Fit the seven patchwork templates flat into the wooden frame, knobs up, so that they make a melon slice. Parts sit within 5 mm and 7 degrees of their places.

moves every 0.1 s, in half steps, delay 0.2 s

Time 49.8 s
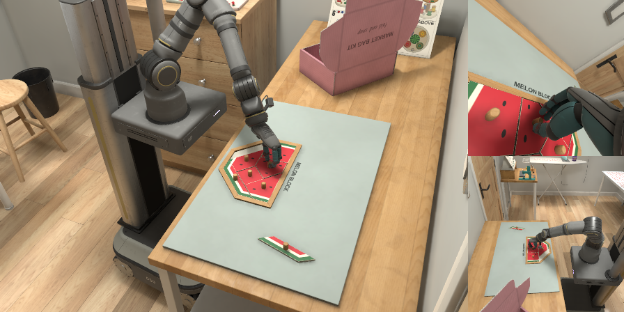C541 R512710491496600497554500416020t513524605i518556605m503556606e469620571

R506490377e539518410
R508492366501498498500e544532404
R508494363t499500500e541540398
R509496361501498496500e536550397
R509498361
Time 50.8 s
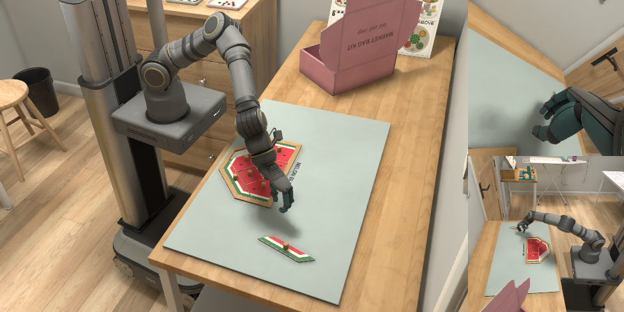C541 R515707441498600500555501416022t512522604i518556605m503556606e482636534

R505510413
R504506451
R502502478
R502500494
hold
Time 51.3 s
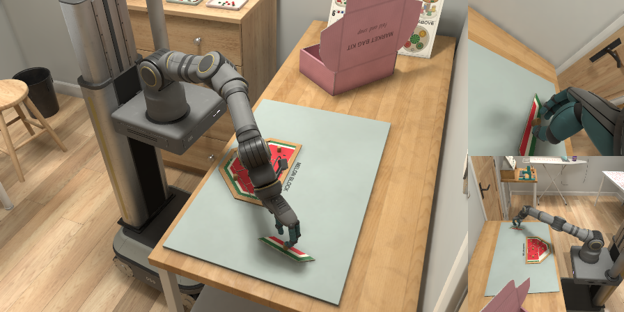C541 R516709418499600500555501416022t512522604i518556605m503556606e477652513

hold
R500514500t500502500i500499500m500496499
R502526501500498497500t500504500i500496500m500494499
R500532500
R500524500t500503500i500496500m500495500
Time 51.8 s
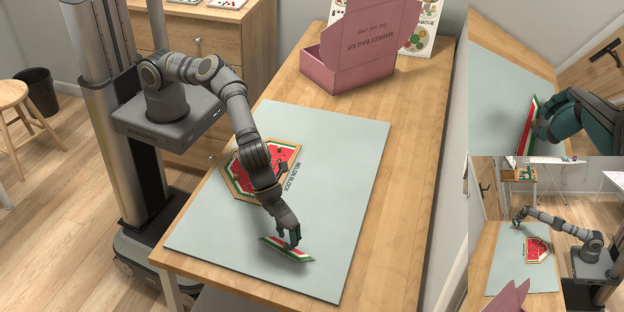C541 R517711418500600500555500416020t512523604i518556605m503555605e476653512

R500514500t500503500i500496500m500496500
Rt500503500i500496500m500496500
Rt500503500i500496500m500495500
Rt500499500i500496500m500497500
Ri500496500m500501500
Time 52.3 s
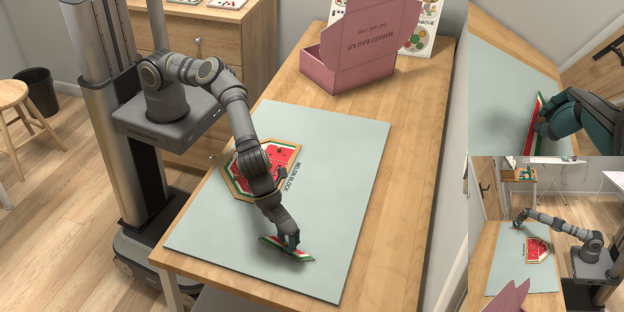C541 R517715418501600500556499417009t513527604i518549605m503548605e476654512

Rt500501500i500499500m500499500
Rt501507499i500499499m500498499
hold
R499500502t500505499
Ri499498499m500497499
hold
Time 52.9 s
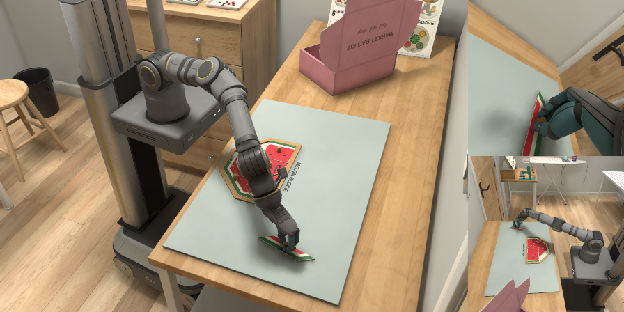C541 R517715418501600500556499417006t513528604i518548605m503547606e476654512

hold
R500484500502502501500
R499472504500504503500
R495470527500518503500e528474544
R490482559500538500500e551462582
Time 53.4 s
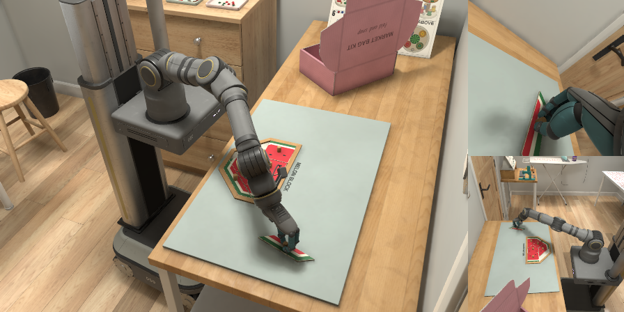C541 R517714418501600500555500417006t513528604i517548605m503546606e476654512

R483488595500558500500e568460625
R476488616500574500500t500505499i500497500
R473480629502582501500t500506498i500497499
R472474630500584500500
R472478630499584502500m501497498
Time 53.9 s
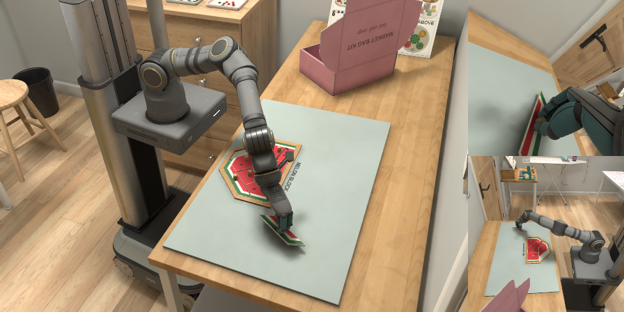C541 R514710434500600500523500403006t513528605i517548605m503546606e489647537

R472486630499586502500e527556632
R473494632500586503500e516564618
R473498632500586503500e505560603
R473500632502586501500e496548586
R472500630502586501500e491540573
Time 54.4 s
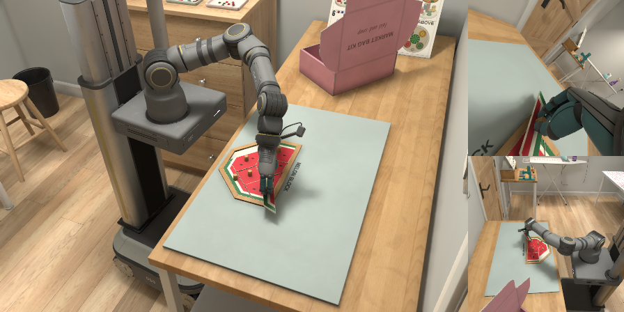C541 R508707460501600500467500406006t513528604i517547605m504546605e494654561

R472500630502586501500e486530567
R472500630502586501500e484526560
R473500632502586501500
R473498629503582503500
R477500609503570503500
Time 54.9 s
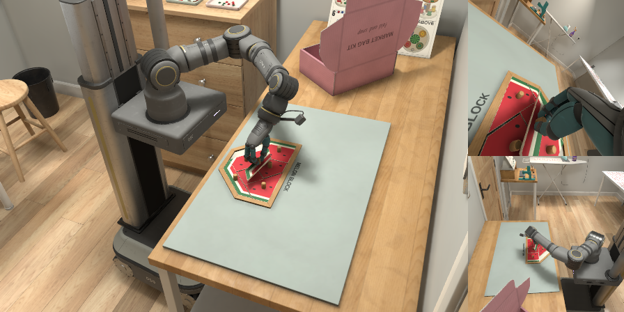C541 R502707492501600499414501450006t513528604i517547605m504546605e491663581

R482502584503556503500
R490518549502534501500
R495532522
R498530506
hold
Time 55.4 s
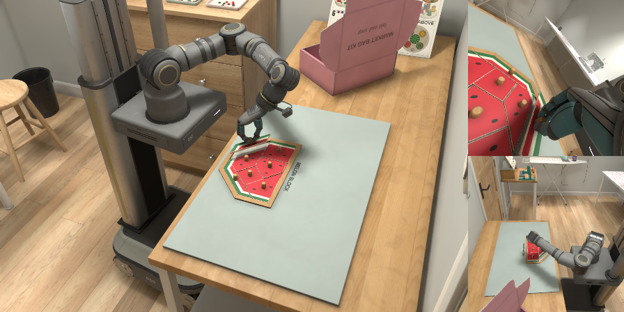C541 R498707511501600499401501489006t513528604i517547605m504546605e488663586

hold
hold
R500504494504498501500e503510497
R500510494e506510490
R500514494503498503500
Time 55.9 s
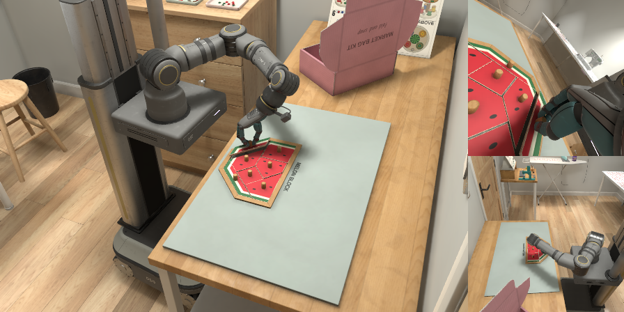C541 R498711512500600500400500491006t513528604i517547605m504546605e488665587

R500516497
R500512497
R500510497
Rt499506499
hold
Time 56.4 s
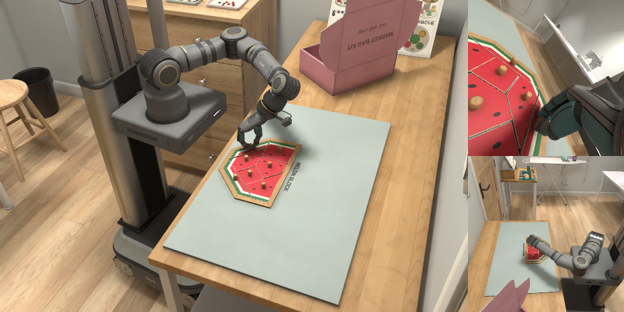C541 R498714511499600502401499490006t513528604i517547605m504546605e489667586

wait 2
R498502499t499504498i500498499m500497499
Rt500501500i500499500m500499500
Rt500499500i500501500m500501500
Rt500499500i500502500m500502500
Rt500498500i500502500m500503500
R501494498t500498500i500503500m500503500
R501474498t500495500i500506500m500507500
R501448498t500499500i500503500m500504500
R498418499t500494500i500507501m500508500e494444498
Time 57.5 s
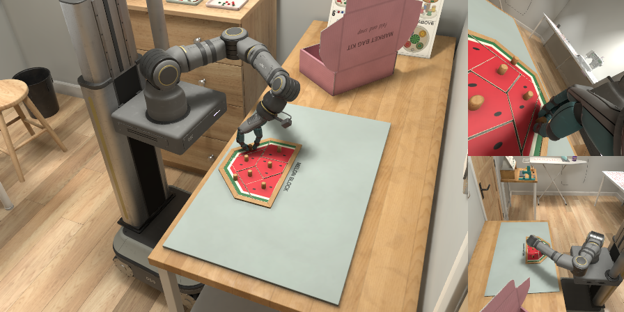C541 R497715511499600502401499490011t513526605i518550605m503549605e489667586

R498398499t500490500i500511501m500511500e491432495
R498388499t500485500i500516500m500516500e486418491
R498392499t500483500i500518500m500517500e485424487
R500408497t500482500i500518500m500518500
R500430497t500482499i500518500m500518500
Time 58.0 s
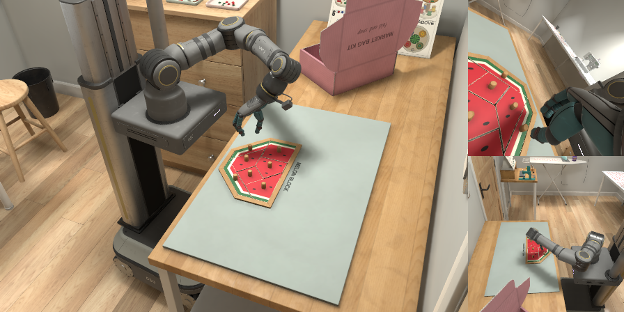C541 R498698511499600501401499490035t512515605i518563606m503563606e487656585

R500460497t500485498i500512499m500516499
R498482499i500509498m500510499
Ri500504499
Rm500501500
hold
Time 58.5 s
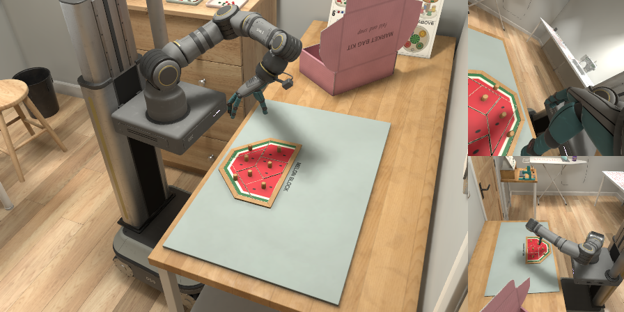C541 R497684511499600501401499490081t512491604i518587605m503588605e486647583

hold
hold
hold
hold
hold
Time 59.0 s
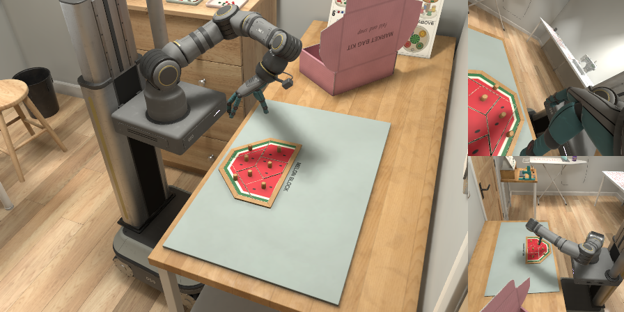C541 R497684511499600501401499490081t512490603i518589604m503590605e485647583

hold
hold
hold
hold
hold
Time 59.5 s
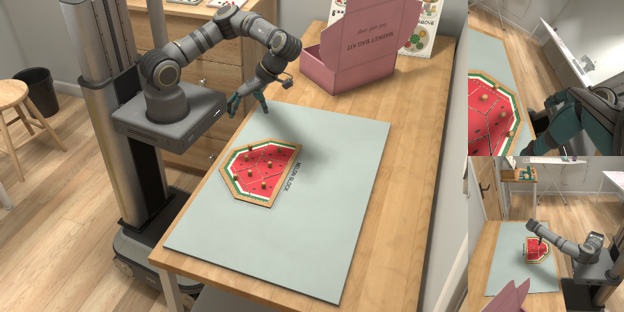C541 R497684511499600501401499490081t512490603i518589604m503590605e485647583

done
